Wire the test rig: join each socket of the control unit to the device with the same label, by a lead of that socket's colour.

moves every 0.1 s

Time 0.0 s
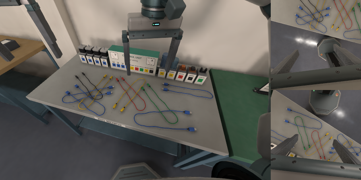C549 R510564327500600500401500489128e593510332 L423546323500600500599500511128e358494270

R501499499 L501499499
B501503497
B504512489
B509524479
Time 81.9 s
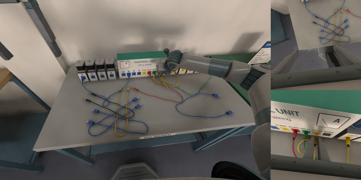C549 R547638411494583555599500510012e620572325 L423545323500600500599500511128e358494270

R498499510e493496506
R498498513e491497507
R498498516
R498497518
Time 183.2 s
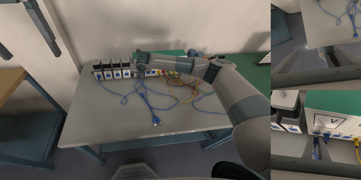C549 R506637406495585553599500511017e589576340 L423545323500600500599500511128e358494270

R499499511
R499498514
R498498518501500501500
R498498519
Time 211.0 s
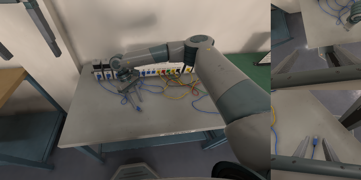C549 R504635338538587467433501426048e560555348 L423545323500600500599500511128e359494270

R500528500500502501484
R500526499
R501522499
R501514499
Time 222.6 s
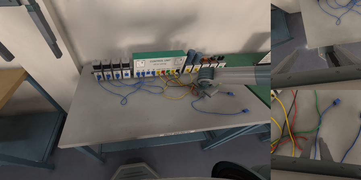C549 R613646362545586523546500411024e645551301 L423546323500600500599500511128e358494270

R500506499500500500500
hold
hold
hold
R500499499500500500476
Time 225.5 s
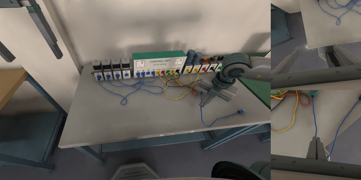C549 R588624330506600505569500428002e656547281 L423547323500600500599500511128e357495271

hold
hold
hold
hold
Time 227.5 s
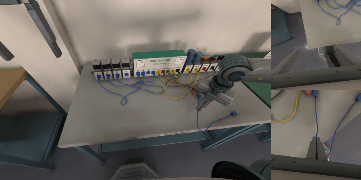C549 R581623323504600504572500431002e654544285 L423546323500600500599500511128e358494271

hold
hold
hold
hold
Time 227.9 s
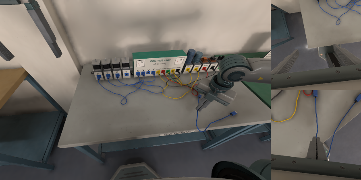C549 R581623323504600504572500431002e654544285 L423546323500600500599500511128e358494271

R491506495500502500500
R483513492499505500500
R474520489499507500500
R469522489499509501500
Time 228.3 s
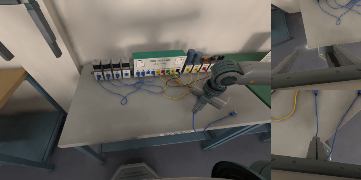C549 R575628321504600503568499427002e652544290 L423546323500600500599500511128e358494271

R465523492499511501500
R463523497500512502500
R462522502500513501500
R462521505500513501500e463508546
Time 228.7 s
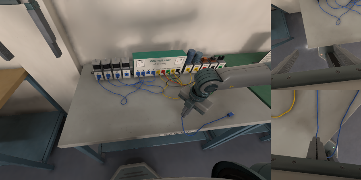C549 R563636320504600502557500418002e643546305 L423546323500600500599500511128e358494271

R463520507500513500500e461507545
R464520508500513500500
R468520509501511500500
R472519511501510500500
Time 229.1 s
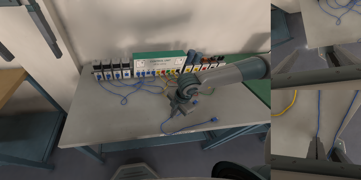C549 R552642323505600501545499411002e630549319 L423546323500600500599500511128e358494270

R477517511501508500500
R482515510501506500520
R488510506
hold
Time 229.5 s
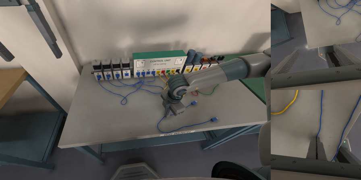C549 R546648327505600502538500408002e622553326 L423546323500600500599500511128e358494270

hold
R500501500500500500500
hold
hold
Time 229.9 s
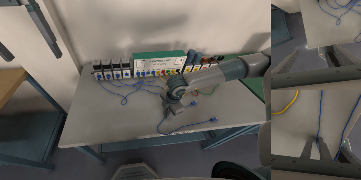C549 R545649327505600502538500407022e622554326 L423546323500600500599500511128e358494270

hold
R501496499
R503486500501500498500e498488501 Le501500501
R507475503502499496540e499481501
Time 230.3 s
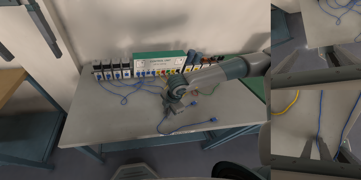C549 R545646327506600502538500408027e622553326 L423546323500600500599500511128e358494270

R521469511504497492540e504473497
R536471519505495489537
R550478527506493487500
R558486530507493485500
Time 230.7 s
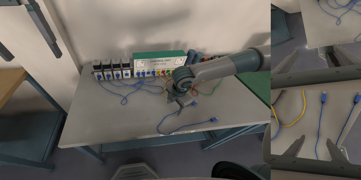C549 R558637334518598509544500410080e625545323 L423546323500600500599500511128e358494270

R563491532508493485500e521491480
R563493533508492485500e520493480
R563492533509492485500e522494478
R561492532509493485500e521496479
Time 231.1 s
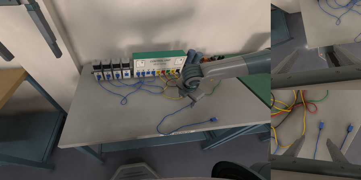C549 R579635345533592520552500414080e633542316 L423546323500600500599500511128e358494270

R553493527508494487500e518500481
R541495521506495490500e515507484
R524497512504497494500
hold
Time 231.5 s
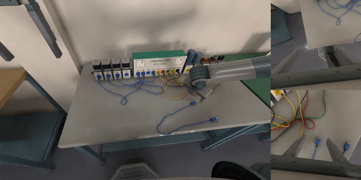C549 R592634352541587527556499417080e639543309 L423546323500600500599500511128e358494270

R503499501
hold
hold
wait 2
R501505496497504505460
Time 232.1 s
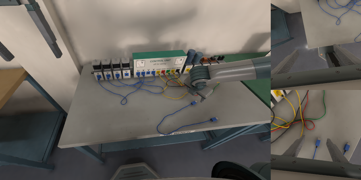C549 R592634352542587528556500417080e639543309 L423546323500600500599500511128e358494270

R503511494493508511460
R506518491491512517460
R507521491491513518489
R505523493493510514500
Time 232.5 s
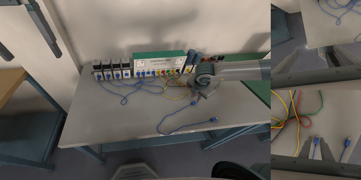C549 R594639350530594516546500411030e644546302 L423546323500600500599500511128e358494270

R502523496
R500517498498502503500
R499508499500501501470
hold
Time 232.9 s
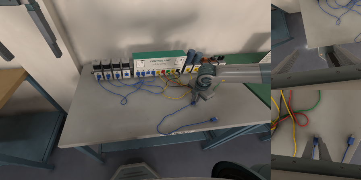C549 R595645350524596511542500409017e646549301 L423546323500600500599500511128e358494270

hold
hold
hold
R500497499497499498500
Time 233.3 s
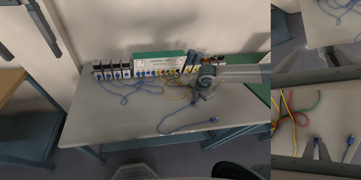C549 R595645350524596511541500409017e646549301 L423546323500600500599500511128e358494270

R500495499492499496500e489492516
R500492500485500493500e477488530
R500491500478500489500
R499492500470500486500
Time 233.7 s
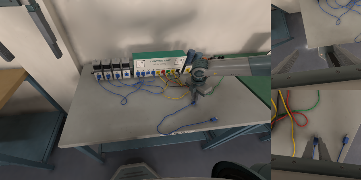C549 R595644350532594493541479411017e640546309 L423546323500600500599500511128e358494270

R498492501465500483500
R498494500463500482500
R498496500463500482500
R498499499465500483500
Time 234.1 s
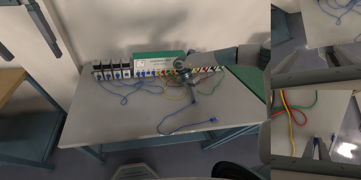C549 R595642350549574455532436430017e619548328 L423546323500600500599500511128e358494270

R498501499469500485500
R499503499477500489500
R500504500485500492510
R500503499492500496500
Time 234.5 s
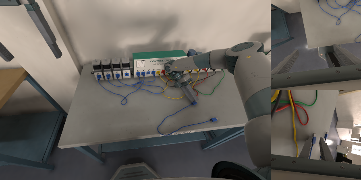C549 R594643350557553437522416450027e602558338 L423546323500600500599500511128e358494270

hold
hold
hold
R501501499500500500491
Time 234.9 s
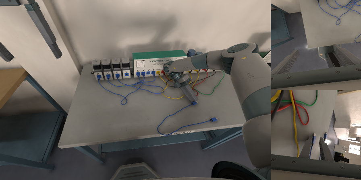C549 R594643350558551436521415452026e599559339 L423546323500600500599500511128e358494270

hold
R501500499
R500499499501500500506
R501497498
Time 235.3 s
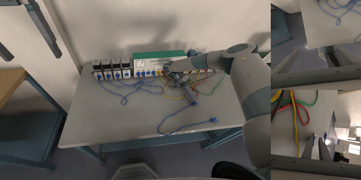C549 R594644350558551436521415452024e599560339 L423546323500600500599500511128e358494270

R501495497
R499494499
R496493503501500501500
R492489507504500502500
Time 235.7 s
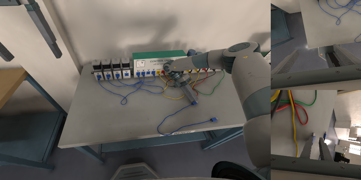C549 R594642351557552437522416451024e600558339 L423546323500600500599500511128e358494270

R490485509509500504516
R493481505518500508500e526467488 Le501500502
R497480498527499513532e548457475
R502483491535500517500e569458458
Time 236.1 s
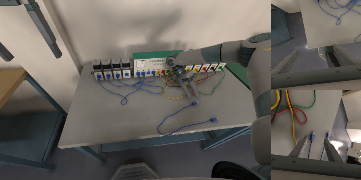C549 R592637352554566447528427437060e608549335 L423546323500600500599500511128e358494269

R505490487539500519500
R505497489541500520500
R502501492540500519500
R500501496535499509500
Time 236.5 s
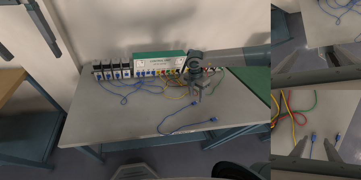C549 R593635349534594491540477411060e634541315 L423546323500600500599500511128e358494270

R499499498528499497500
R499498501523498489500
R499497501519498488500
R499498501513498491500
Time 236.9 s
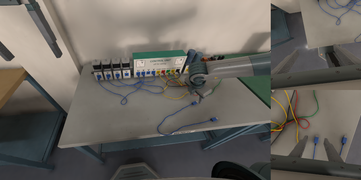C549 R593635349543588518541498409060e638542310 L423546323500600500599500511128e358494270

R500498499
hold
R501499498501500500500
R500499499e499497501
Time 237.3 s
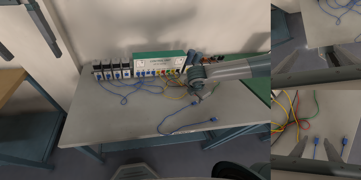C549 R593635349545587521542500409060e637543312 L423546323500600500599500511128e358494270

hold
hold
hold
R502508497499502500472e499509502
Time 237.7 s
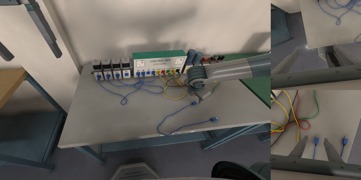C549 R593635350545587521542501409060e637542311 L423546323500600500599500511128e358494270

R504516496499504500500e499520502
R505524495
R504525496500503500500
R502524497
